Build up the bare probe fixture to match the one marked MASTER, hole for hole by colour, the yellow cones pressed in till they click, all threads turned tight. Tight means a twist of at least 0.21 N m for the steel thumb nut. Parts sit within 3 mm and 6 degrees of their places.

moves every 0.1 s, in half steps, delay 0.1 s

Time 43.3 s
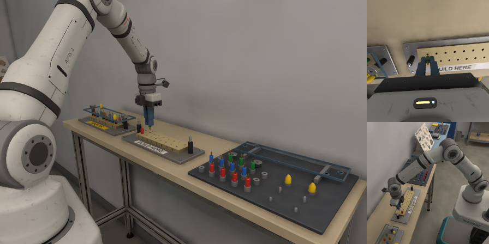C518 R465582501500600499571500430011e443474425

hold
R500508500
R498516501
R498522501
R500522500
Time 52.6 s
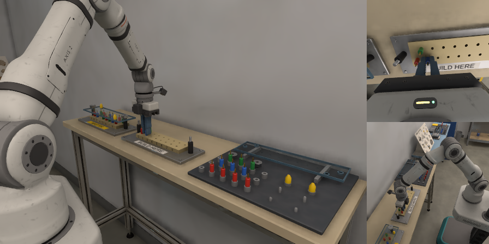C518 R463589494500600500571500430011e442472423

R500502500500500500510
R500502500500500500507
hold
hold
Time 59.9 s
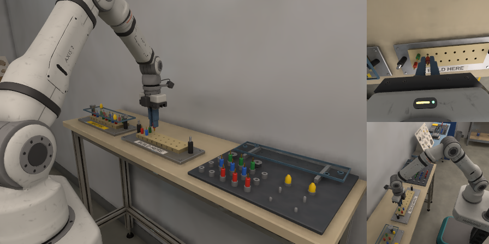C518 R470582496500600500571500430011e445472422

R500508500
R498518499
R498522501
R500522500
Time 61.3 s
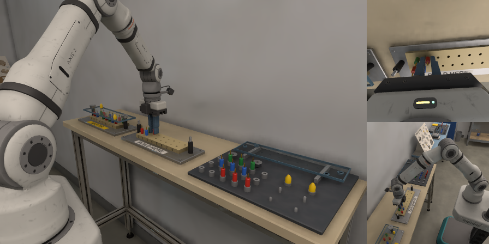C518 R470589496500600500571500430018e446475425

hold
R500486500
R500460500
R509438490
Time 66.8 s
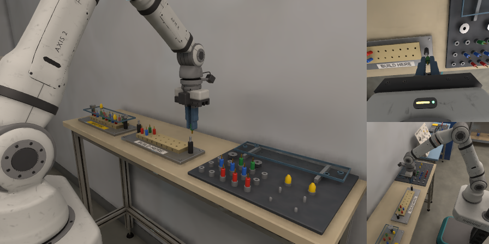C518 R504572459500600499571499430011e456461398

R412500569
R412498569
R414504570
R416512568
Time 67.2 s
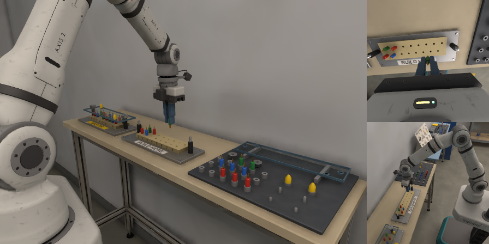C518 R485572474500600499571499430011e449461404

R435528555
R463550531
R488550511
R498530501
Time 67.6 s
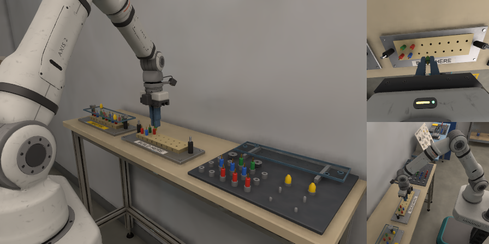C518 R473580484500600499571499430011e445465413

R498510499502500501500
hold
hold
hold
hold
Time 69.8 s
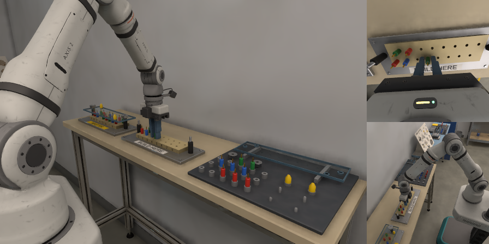C518 R473589484500600500571500430018e447470418

R507438490
R523432474
R543446455
R559474437
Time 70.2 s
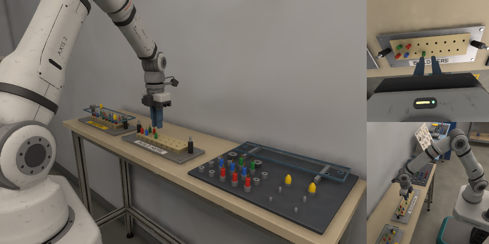C518 R476577480500600500571500430018e446464411

R569496425
R572500424
R572500422
R572500422
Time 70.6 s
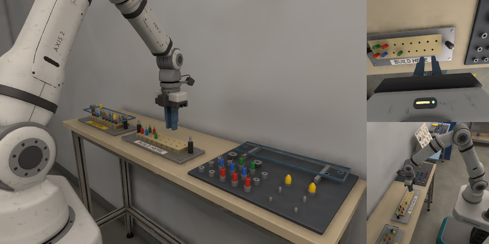C518 R491575464499600501571501430018e450460402

R572500422
R572498424
R572498424
R572500422
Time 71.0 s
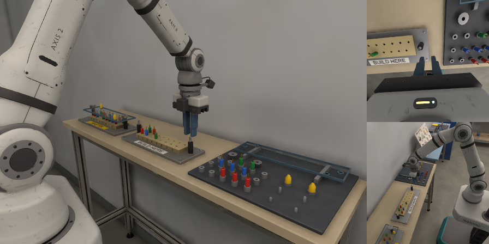C518 R507575447499600501571501430018e456459394

R572500422
R572500424498502499500
R562508435
R544522453498500499500
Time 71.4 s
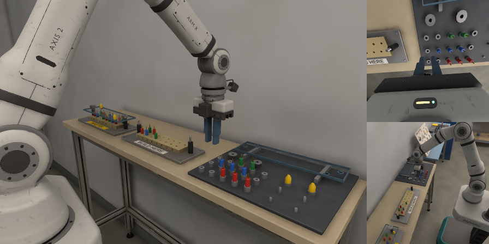C518 R522575431499600501571501429018e462459387

R525526474
R509520490
hold
R498502499
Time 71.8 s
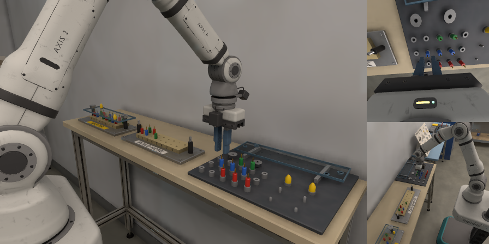C518 R527580426499600500571500429018e467461387

hold
hold
hold
R499518502
R501538502
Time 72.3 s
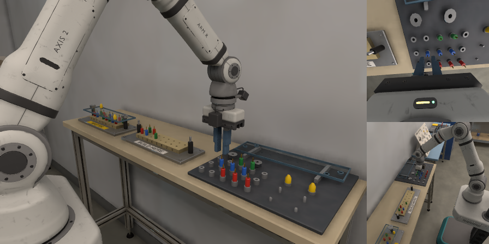C518 R527580426500600500571500429018e467461387

R501546502
R500540500
R498522499
R500508500
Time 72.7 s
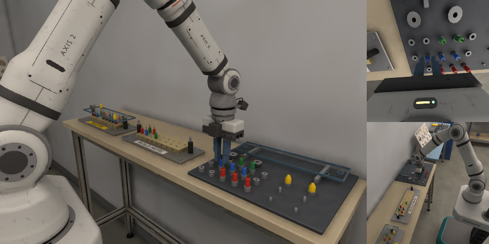C518 R527588426499600500571500429018e471464390

R500500500
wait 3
R500500500500500500482
hold
hold
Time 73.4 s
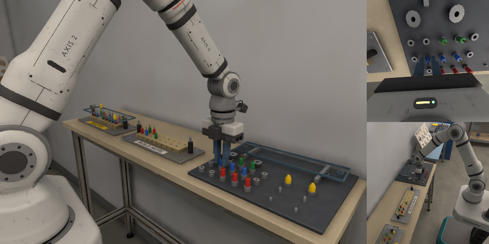C518 R527589426500600500571500429018e471464390

hold
hold
hold
R500484500
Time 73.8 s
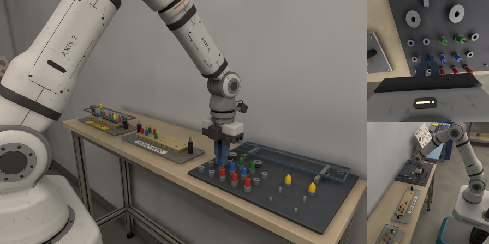C518 R527589426500600500571500429011e471464390

R500456500
R494430506
R481418519
R466432542
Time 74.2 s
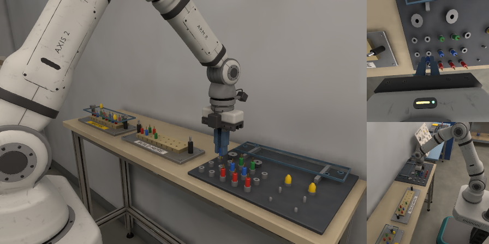C518 R526579427500600500571500429011e467461387

R448466568
R437492583
R434502586
R434500584
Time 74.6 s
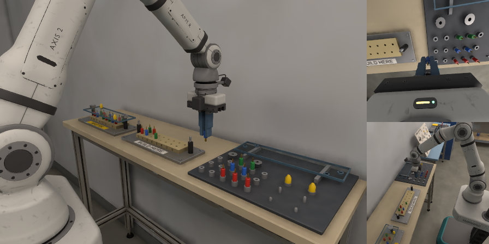C518 R514572442500600499571499429011e459458390

R434500586
R434500586
R434500586
R434500586
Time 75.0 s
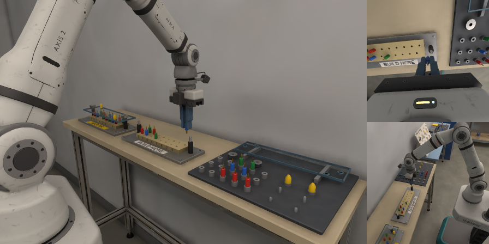C518 R500572461500600499571499429011e454460398

R434500586
R434506584
R435514581
R451530564
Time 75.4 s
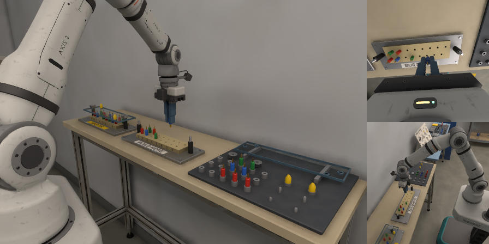C518 R486573479500600499571499429011e450464408

R474548538
R491548514
R498528501
R499510498
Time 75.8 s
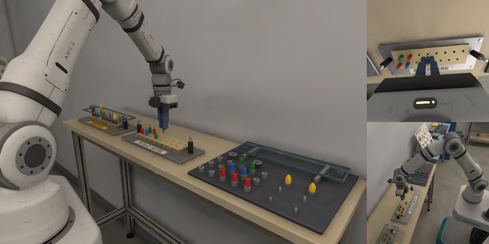C518 R480582487500600499571500429011e449469416

hold
hold
hold
R500508500
R499516502
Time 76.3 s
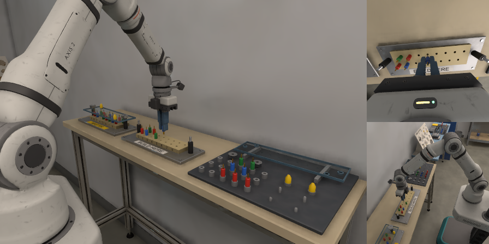C518 R480582486500600500571500429011e449469417

R499522502
R500520500
R501520498
R500520500
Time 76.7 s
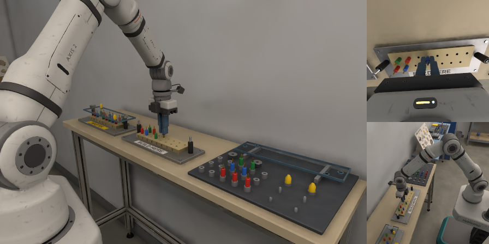C518 R480586487500600499571500429011e450471419

R500514500
R500504500501500498500
hold
hold
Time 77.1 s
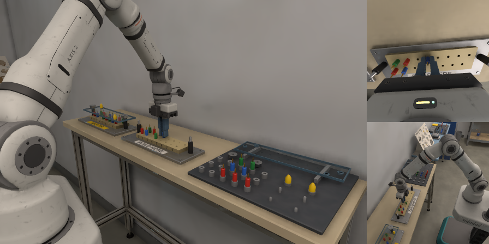C518 R480589487500600500571500429011e451472420

R500502500500500500510
R500502500500500500507
hold
hold
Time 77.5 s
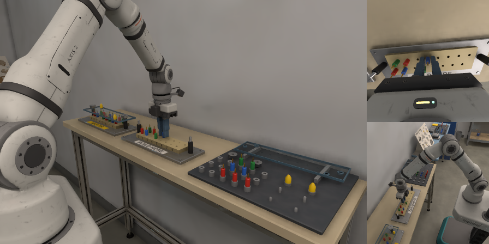C518 R480589487500600500571500429021e450472420

R501496498
R500474500
R501448496
R510432482
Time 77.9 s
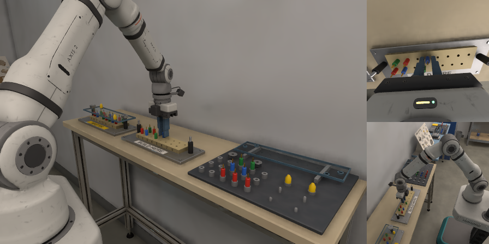C518 R480587487500600500571500429018e450471419

R522436463
R538460438
R547486420
R552498413
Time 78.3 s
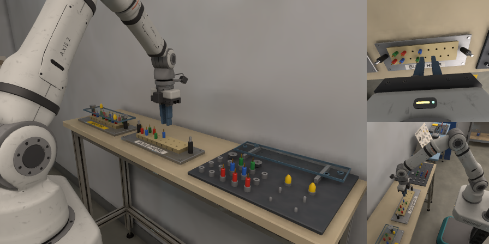C518 R485575479500600500571500429018e449464409

R554500412
R554500412
R552500411
R552498413
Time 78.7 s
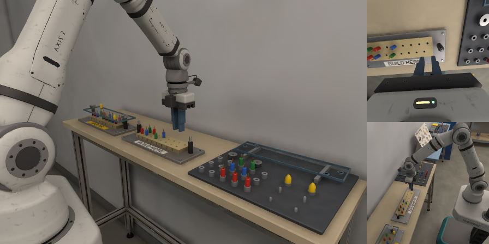C518 R497575460500600500571500429018e453460399

R552498413
R554500412
R554500412
R554498412
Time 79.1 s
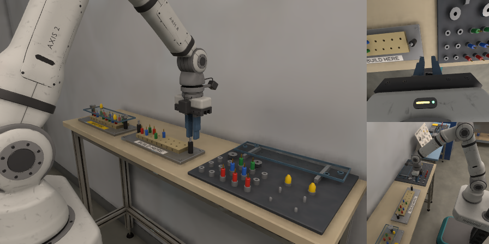C518 R508575441500600500571500429018e456457390

R552500413498498499500
R552500413
R551502417
R541514435
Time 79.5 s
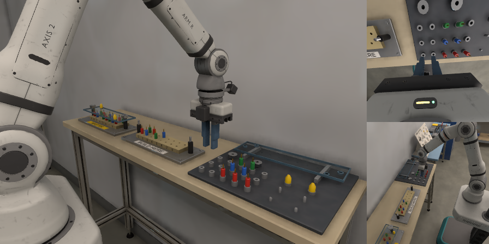C518 R519575422500600500571500430018e459456382

R526526458
R512524481
R504514493
hold
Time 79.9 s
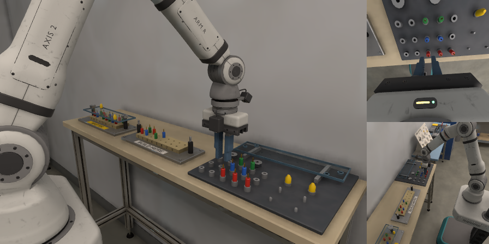C518 R526579412500600500571500430018e464457380

hold
hold
R498520499
R498540499
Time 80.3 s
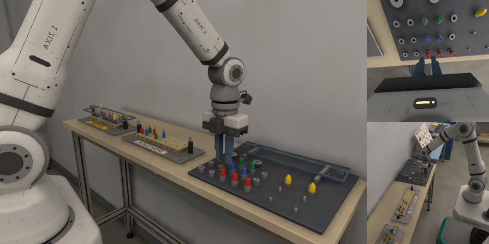C518 R526580412500600500571500430018e464458380

R500546500
R500540500
R498524499
hold
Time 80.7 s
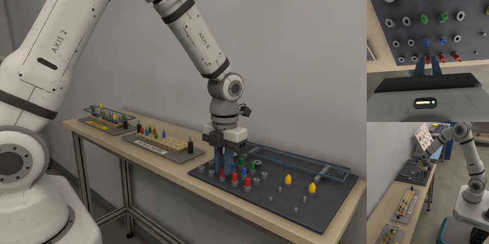C518 R526589411500600500571500430018e469461382

hold
hold
R500500500500500500482
hold
hold
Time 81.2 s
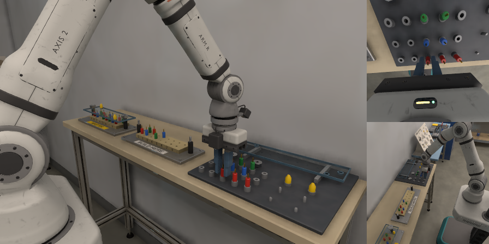C518 R526589411500600500571500430018e470461383

hold
hold
hold
R500484500
R500460500
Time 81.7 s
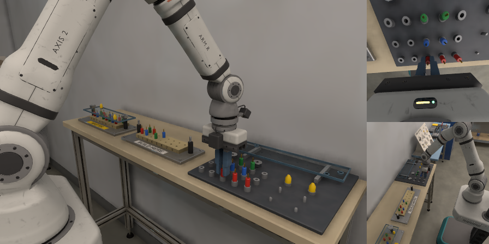C518 R526589411500600500571500430011e470461383

R496434505
R486418517
R472430537
R455462564
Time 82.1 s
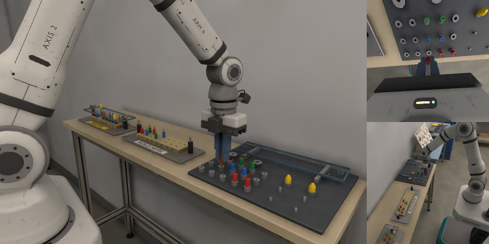C518 R524577413500600500571500430011e462457379

R444490581
R440500586
R439500584
R439500584
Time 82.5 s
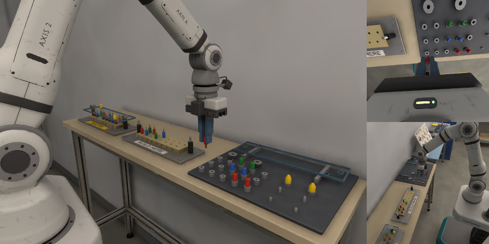C518 R515572427501600499571499430011e455455384

R440500586
R440500586
R441500584
R441500584
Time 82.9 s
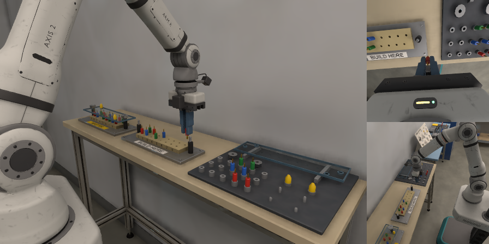C518 R500572447501600499571499430011e452456391

R441500584
R440500586502500501500
R441506584
R444516581
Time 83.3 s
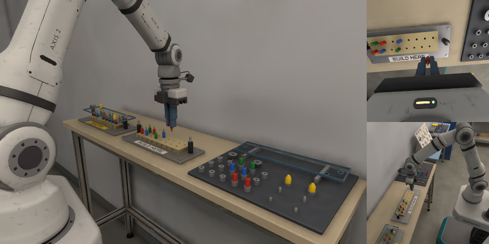C518 R487572466501600499571499430011e448459400

R456532562
R477548533
R493546510
R500528500
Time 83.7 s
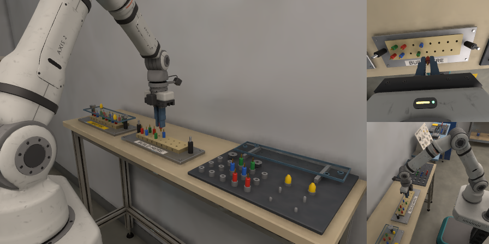C518 R478578479501600499571499430011e447464410

R501510498
hold
R500500500
hold
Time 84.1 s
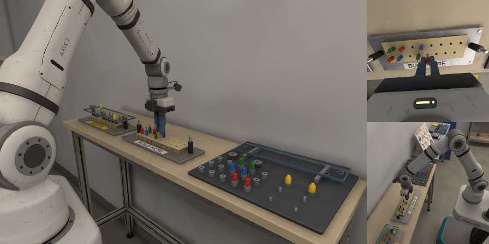C518 R478582479500600500571500430011e448466412

hold
R498508499
R498516501
R498522501
R500520500
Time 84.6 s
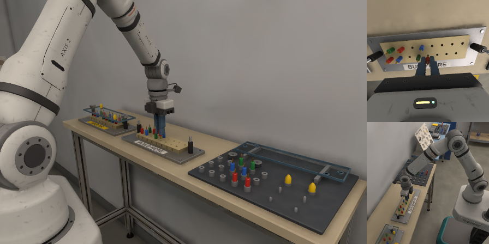C518 R478585479500600500571500430011e448466413

R501520498
R500520500
R500514500
hold
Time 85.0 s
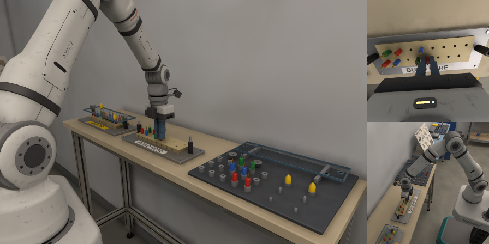C518 R478589479500600500571500430011e449468415

hold
R498502499500502500510
R498502499500502500507
hold
hold
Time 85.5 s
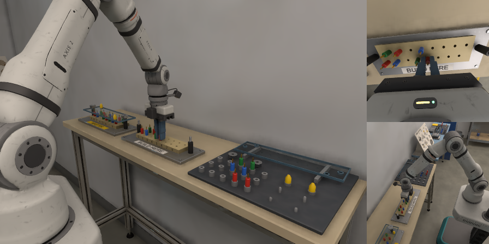C518 R478589479501600500571500429011e449468415

hold
hold
R500484500
R500456500
